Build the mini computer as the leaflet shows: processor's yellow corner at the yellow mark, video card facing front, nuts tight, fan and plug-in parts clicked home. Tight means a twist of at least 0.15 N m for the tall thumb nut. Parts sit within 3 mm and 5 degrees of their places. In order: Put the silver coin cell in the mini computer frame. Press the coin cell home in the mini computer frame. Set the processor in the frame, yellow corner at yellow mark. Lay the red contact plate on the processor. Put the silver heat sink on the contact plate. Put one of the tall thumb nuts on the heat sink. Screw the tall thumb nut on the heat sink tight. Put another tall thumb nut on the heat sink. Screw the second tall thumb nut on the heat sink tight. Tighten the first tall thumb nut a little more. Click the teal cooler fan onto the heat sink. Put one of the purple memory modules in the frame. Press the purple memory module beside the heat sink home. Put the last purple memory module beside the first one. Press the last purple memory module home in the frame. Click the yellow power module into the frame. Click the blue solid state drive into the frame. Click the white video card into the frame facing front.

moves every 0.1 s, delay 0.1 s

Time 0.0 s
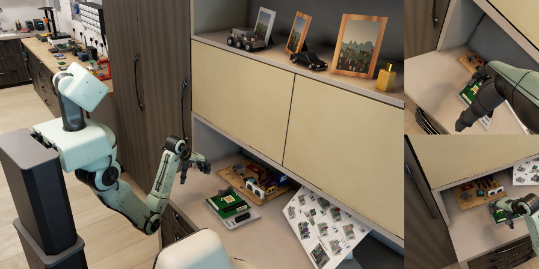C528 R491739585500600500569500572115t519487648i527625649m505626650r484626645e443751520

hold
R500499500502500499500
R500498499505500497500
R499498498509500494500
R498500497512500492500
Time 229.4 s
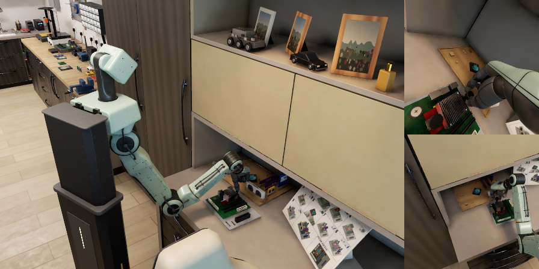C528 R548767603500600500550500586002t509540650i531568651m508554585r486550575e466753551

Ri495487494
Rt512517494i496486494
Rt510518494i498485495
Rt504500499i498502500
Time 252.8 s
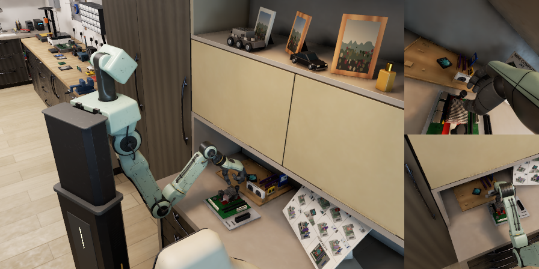C528 R542757599510599504595489528032t519531649i531582650m508582650r487549580e451758552

R486499492499481499500
R486501492498481500500
R486503491498481501500
R487504492498482502500
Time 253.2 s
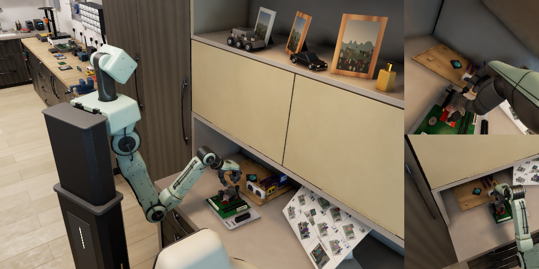C528 R536756596512599505583487554032t519531649i531582650m508581650r487549580e447759547

R488505492497482503500
R489507493496482503500
R490509494496483504500
R491511495496484506500
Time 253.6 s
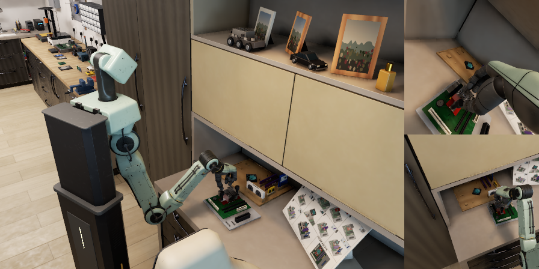C528 R530758592507600504565492576032t519531649i531582650m508581650r487549580e448759545

R495514496497489505500
R498516498499494503500
R499515500500497501500
R499512500
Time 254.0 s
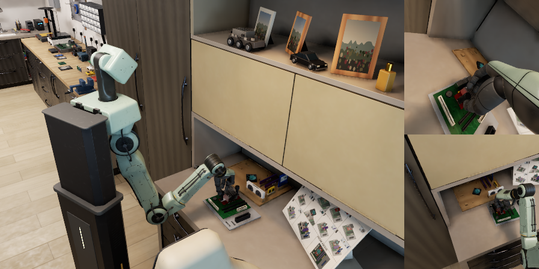C528 R527764591501600500551499586032t519531649i531582650m508581650r487549580e449759544

R500507500
hold
hold
hold
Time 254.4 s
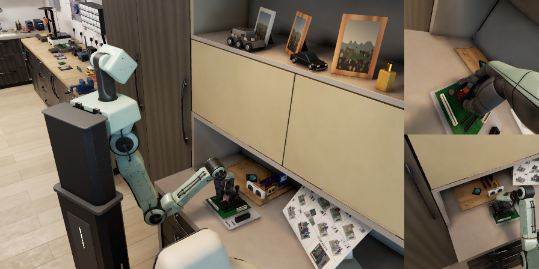C528 R527768591501600500550499587032t519531649i531582650m508581650r487549580e448759544

Rt501504500i500496500m500497500
Rt501506500i500495500m500495500
Ri500495500
Rt500505500i500495500m500495500
Rt500504500i500495500m500495500
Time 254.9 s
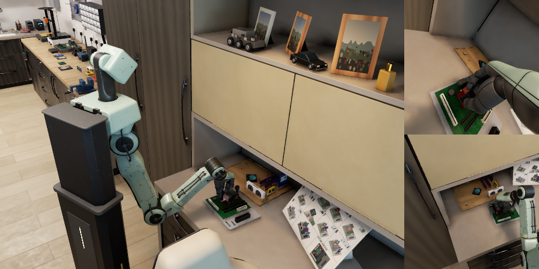C528 R527768591501600500550499587022t520536649i531577650m508577650r487549580e448759544

Rt499500500i500494500m500495500
Ri500494500m500498500
Rt500502500i500499500
Rt501515496i499495498m500494497r500500499
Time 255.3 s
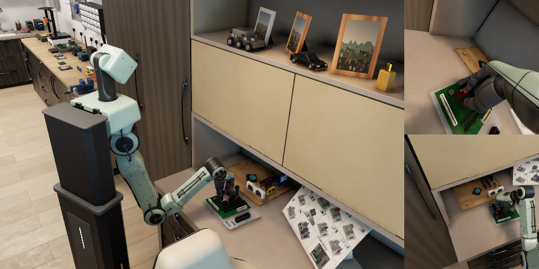C528 R527768591501600500550499587017t519536649i531571651m508573650r487549580e448759544

Rt502525492i498491496m500490495r500500496
R500500500500504500500t502525491i498490496m499489495
R500499500500511500500i498489496m499489495r500500496
R500499500500516500500r500500497
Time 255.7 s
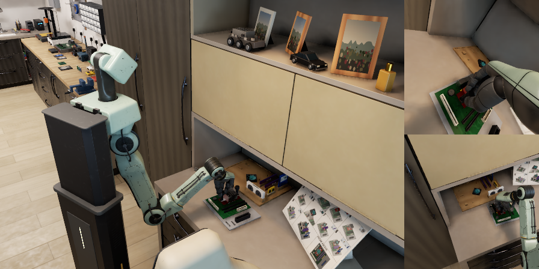C528 R527768591500600500554499584013t519540649i531570650m508573650r487549576e447760544

R500499500500518500500t503523492r500500497
R501499500500518500500t505524491m500487494r500501497
R501499500500518500500t507528490i497489496m500485494r500501497
R500499500500518500500t508531488i497487495m499484493r500501497
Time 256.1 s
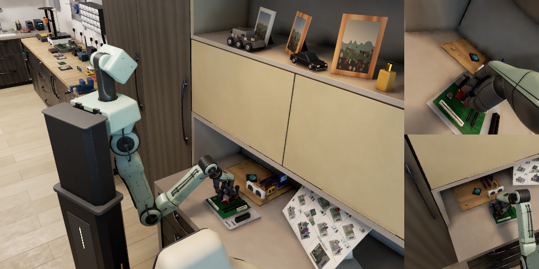C528 R527768591500600500574500567012t516540648i532569649m508573650r487549572e442761544

R500499500500518500500t508532487m498483492r500501497
R500499500500518500500t509532487r500501497
R500499500500518499500t510532487r500501498
R501499500499518499500
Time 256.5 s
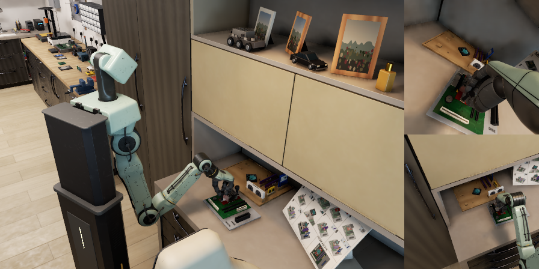C528 R527768591500600501590500544010t515541648i532568649m507573650r487551568e439761544

R501499500499518500500t512531487m500483492r500501499
R501499499500518500500
R501499499500518500500
R501499499500518500500t513531487i496487494
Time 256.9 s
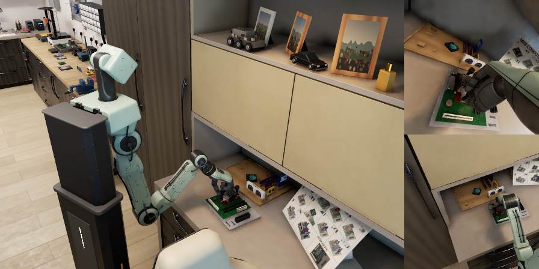C528 R527768591501600500598499519010t515541648i532568649m507573650r487552567e437761545

R501499499500518501500
R500498499500514501500
R500498499499507500500t515531487i496487495
hold
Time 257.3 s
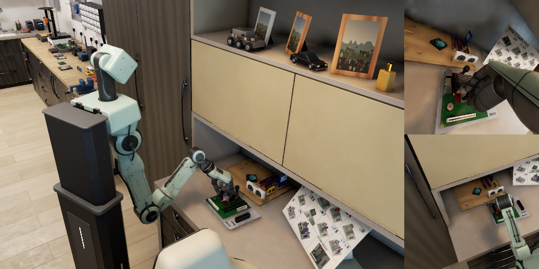C528 R527768591501600500600499498010t514541648i532568649m507574650r487552567e439761547

hold
R500500500500500500500
Rt516531487i496486494m499482491
hold
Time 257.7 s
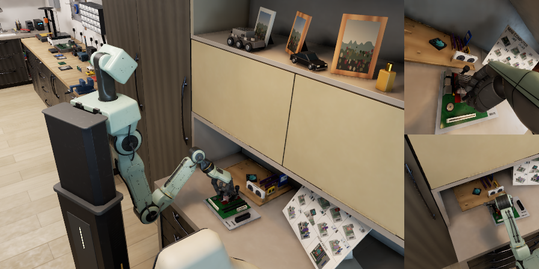C528 R527768591501600500600499498010t514541648i531568649m507573650r487552567e438761547

R500499499t517532487
R500500500500500500500
hold
Rt518532486m501482492
hold
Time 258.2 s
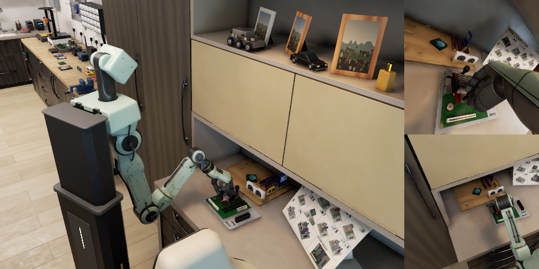C528 R527768591501600500600499499010t515541648i531568649m507573650r487552567e438761547

Rt516531487m500483492
Rt509515496i498493498m499491497
Rt499500500i499500500m499500500
Rt500499500i500501500
Rm500500499
Rt501500500i500501500m500500499
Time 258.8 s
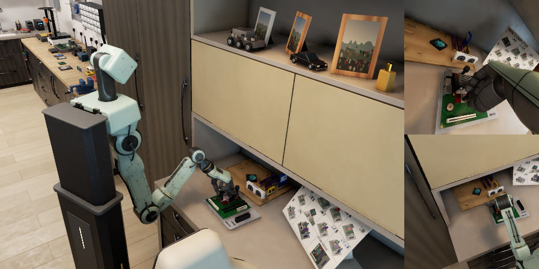C528 R527768591501600500600499498015t513539648i532570650m506575650r487552567e438761547

Rt501499500i500502500m500501500
Rt502495500i500506500m500505500r500499501
Rt504490500i500512500m501510500r500498506
Rt504493500i499512500r500497509
Ri499506500m501503500r500498509
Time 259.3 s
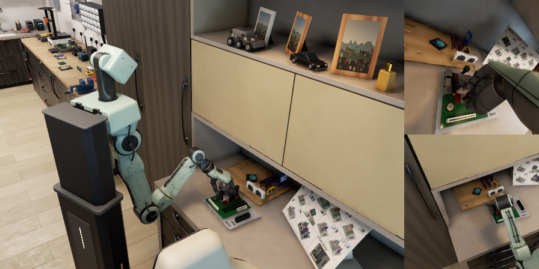C528 R527768591501600500600499498029t517532648i532579650m507582650r487550571e438761547

Rt502500500i499501500m501499500r500499506
Rm501497500r500500504
R500496499
R500490498500502501500
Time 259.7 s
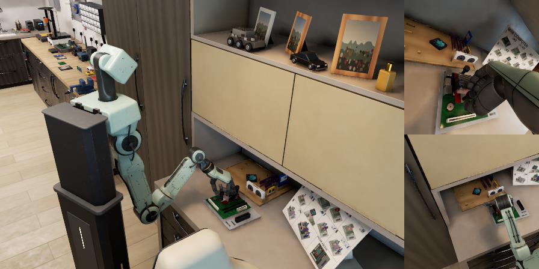C528 R527768591501600500600499498032t519531648i531582650m508582650r487548579e438761547

R500487498
R501487500
R500491500
hold
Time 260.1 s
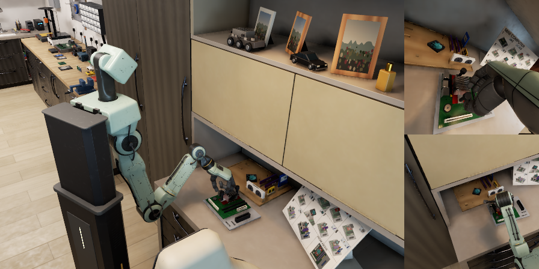C528 R527763591501600500600499496032t519531648i531582650m508582650r487549579e441760549

R500499500
hold
Rt500498500i500501500m500502500
R502497503501500498500t500495500i500505500m500505500
R505491507503500495500t500491500i500508500m500508500
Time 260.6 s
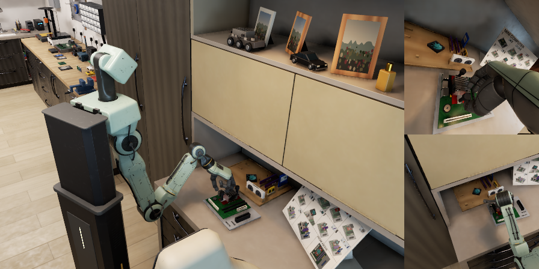C528 R527762591500600500600500496033t519530648i531582650m508582650r487549579e442760550

R511489515506501492500t501490500i500510500m500510500
R519490525508501489500t501489500i500511500m500511500
R526494532508501488500t500489500i500511500m500511500
R529498536508501489500
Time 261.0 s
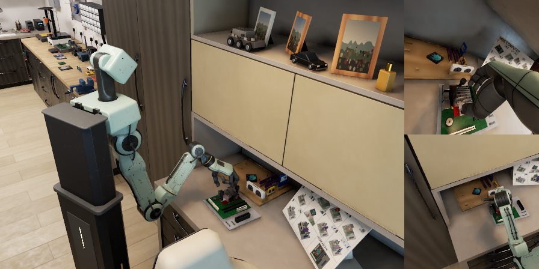C528 R534758600514599509599486495059t520517648i531595650m508596650r487549579e443760552

R530502538507501491500
R531505539506500493500
R531507539505500496500
R531509538
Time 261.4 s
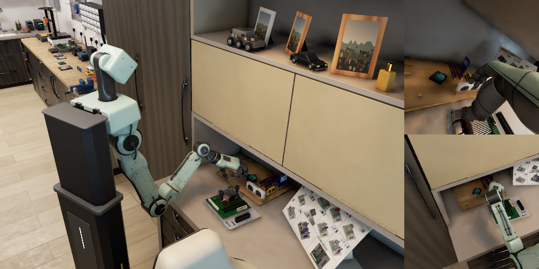C528 R548759616525595518597476492070t519512648i531601650m508601650r487549579e449757559

R531511538502500500500
R531514538501500503500
R530515535500500506500
R529516532498500508500
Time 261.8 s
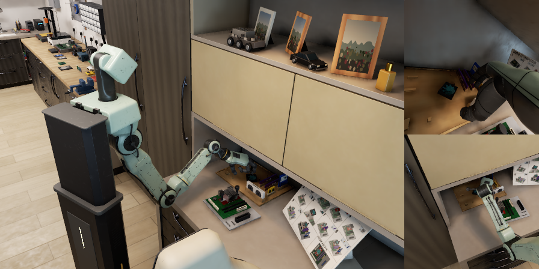C528 R560763631523595519597478491070t519512648i531601650m508601650r487549579e458752567

R526518529497500510500
R522518524496500511500
R518518518496500511500
R511516510498500508500
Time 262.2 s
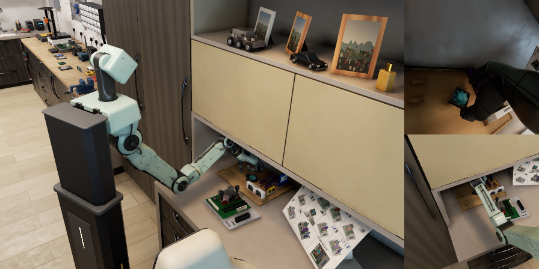C528 R571771643509599515599492492070t519512648i531601650m508601650r487549580e472740579

R504513504499500504500
R500507500
hold
hold
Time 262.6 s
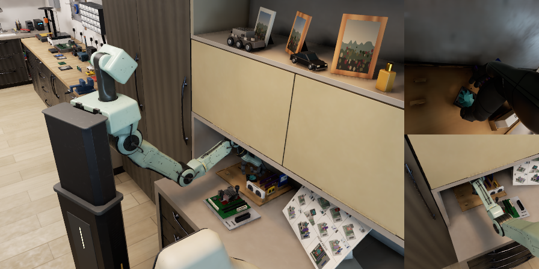C528 R573776646501599512600500492070t519512648i531601650m508601650r487549579e478735583

hold
hold
R500500500
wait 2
R501500500500493499500
R501500500500485499500
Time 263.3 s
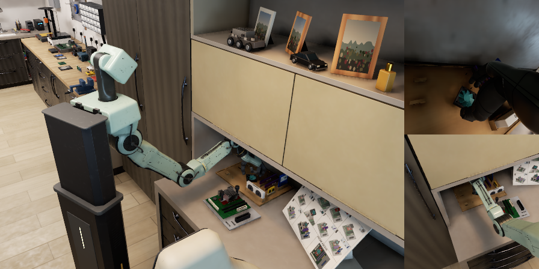C528 R573776646501599512600500493070t519512648i531601650m508601650r487549579e477735582

R500500499500482499500
R500500500500481499500
R501501500500482499500
R501500500501482500500
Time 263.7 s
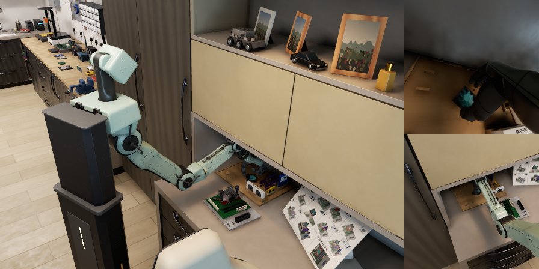C528 R573777646499599512598498521070t519512648i531601650m508601650r487549580e478737578

R501500500501482500500
R500500500501482499500
R500500500500482499500
R500500500500481499500
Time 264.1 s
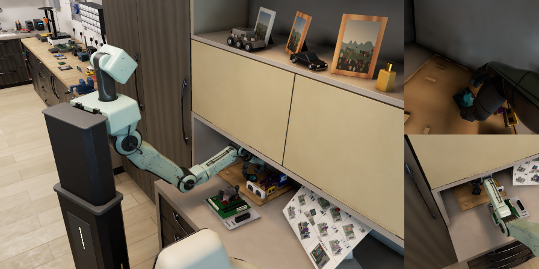C528 R574777646497599512588497547070t519512648i531601650m508601650r487549579e480738575

R501500499500481499500
R501501499500482500500
R501500500501482500500
R501500500501482499500
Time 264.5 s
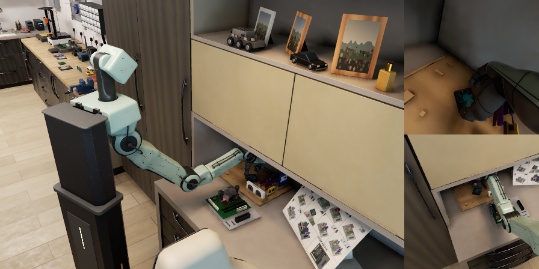C528 R574777646495599510571496570070t519512648i531601650m508601650r487549579e484735573

R500501500500482499500
R500500500500482500500
R500500500500482500500
R501500500500482499500
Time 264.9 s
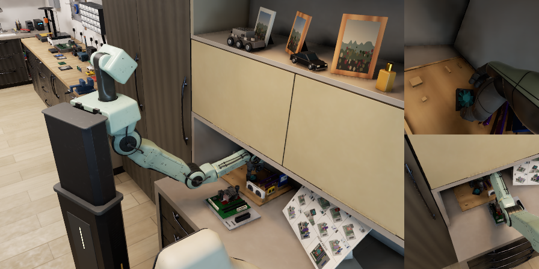C528 R574777646493599509549495587070t519512648i531601650m508601650r487549580e490730572

R501500500501482499500
R500500500501482500500
R500500500500482500500
R500501500500482499500
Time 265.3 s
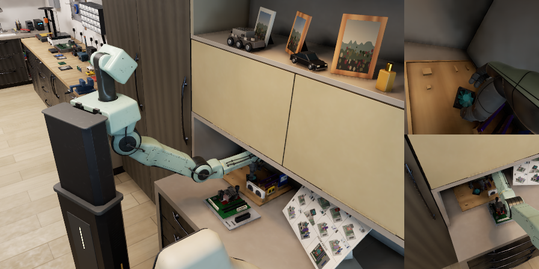C528 R574777646492599508523494597070t519512648i531601650m508601650r487549580e498722573

R500507500500488499500
R501512499500494500500
R500513499
R500509500
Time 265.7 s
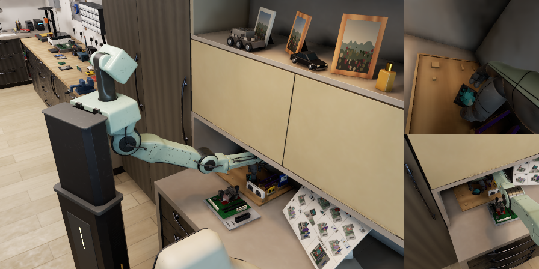C528 R574782646492599506507494600070t519512648i531601650m508601650r487549579e506709576

R500506500
hold
hold
hold
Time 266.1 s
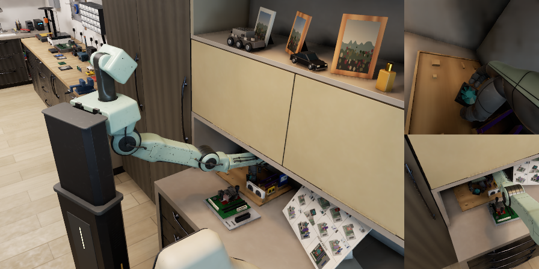C528 R574783646492599506508494600070t519512648i531601650m508601650r487549579e506708576

Rt500504500i500497500m500498500
Rt500507500i500494500m500495500
hold
Ri500495500m500495500
Rt500504500i500495500m500495500
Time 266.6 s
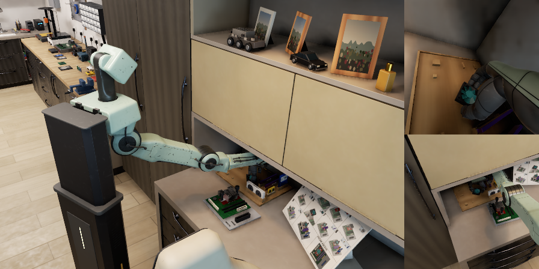C528 R574783646492599506508494600061t519516648i531595650m508596650r487549579e506708576

Rt500504500m500495500
Rt500500501i500500501m500495500
Rt501508500i500497500m500497499
Rt502522497i499490499m499491498r500500497
